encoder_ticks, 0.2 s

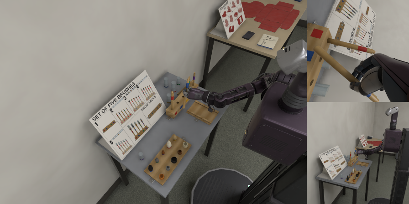R joints 3 51 -44 117 -51 -47 34, 480 -229 154, 77 -52 -38, 63 72 30, 9, tips 13 28 104, 20 50 105, 6 50 106, -8 34 48, -18 34 44. Torso joints 727. Base. Camera 158 522 1058, 38 -50 -77, -84 -54 -7
2087,2630,1551,3375,1466,1518,2431,9,13,28,104,20,50,105,6,50,106,-8,34,48,-18,34,44,727,0,0,2048

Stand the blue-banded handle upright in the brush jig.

2124,2629,1524,3360,1434,1547,2357,0,15,43,100,19,45,103,5,40,101,-8,35,48,-18,35,43,727,0,0,2048
